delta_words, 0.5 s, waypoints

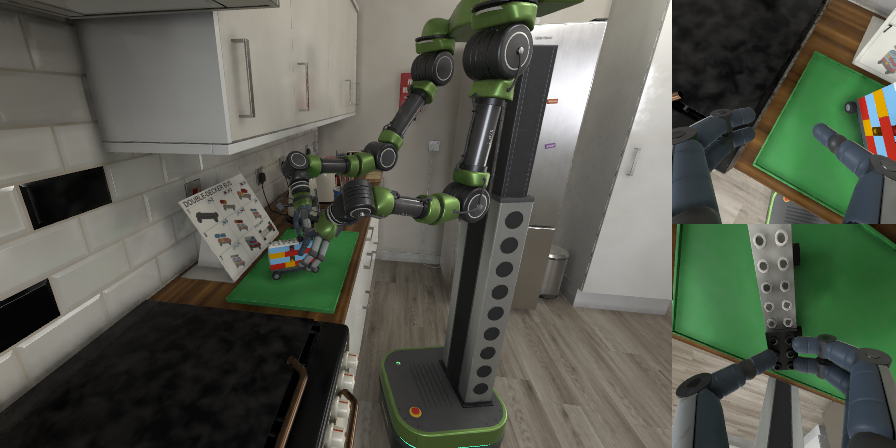R -106 420 990, 2 100 -3, -36 3 93, 15, tips 0 -16 128, 12 17 131, -12 16 131. L -92 401 790, -57 81 -13, -23 0 97, 60, tips 0 39 137, 12 -38 138, -12 -38 138. Base. Camera 1460, 0 35 94, 100 0 0

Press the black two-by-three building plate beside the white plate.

R down 16 away 1 tipaway 1 tipleft 1 close 15t500512492i500490495m500491496 L away 1 open 1t500500500i500500500m500500500 B500500500
